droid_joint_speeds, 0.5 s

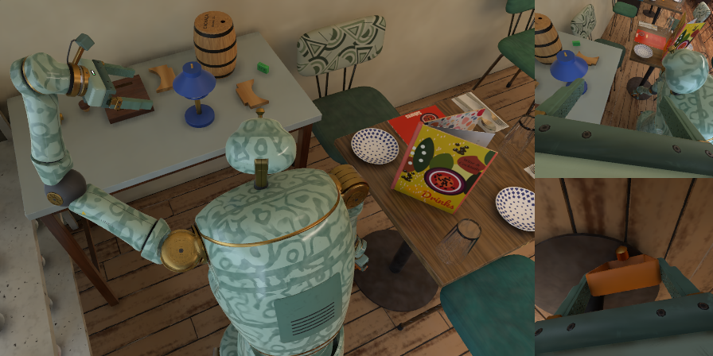R joints 23 3 52 38 14 -26 23, 249 -463 118, 6 -23 -97, 96 28 0, 90. L joints 150 43 -37 76 -95 133 -56, 472 211 1185, 8 -85 -52, -100 -8 -1, 110. Torso joints 7. Base. Camera -321 259 1850, 53 -26 -81, -42 -91 2

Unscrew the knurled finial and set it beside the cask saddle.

[-0.03, 0.00, -0.08, 0.00, 0.05, 0.04, -0.09, 0.27, 0.00, 0.00, 0.00, 0.00, 0.00, 0.00, 0.00, 0.00, 0.000, 0.000, 0.000, 0.000]
